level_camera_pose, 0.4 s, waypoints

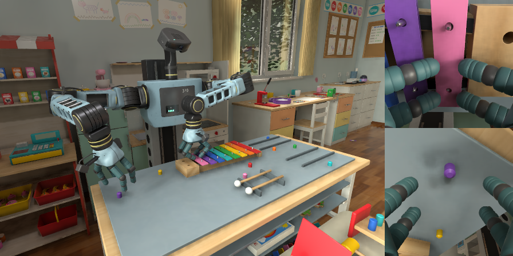R -240 323 577, 13 96 23, -87 0 48, 64, tips 19 -38 131, 19 42 131, -19 42 132, -19 -40 131. L -2 348 770, 0 100 1, -86 1 -51, 15, tips 19 15 109, 19 -16 110, -19 -16 110, -19 15 110. Base. Camera 390, -1 27 96, 100 4 0
R440581394513596523413500548064t500500500i500500500m500500500r500500500 L499587442500600501414501449015t500500500i500500500m500500500r500500500 B500500500

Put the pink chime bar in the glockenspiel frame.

R440581394513596523413500548031t500516500i500482500m500482500r500518500 L500588442500600501414501449000t500494496i500512490m500512493r500489492
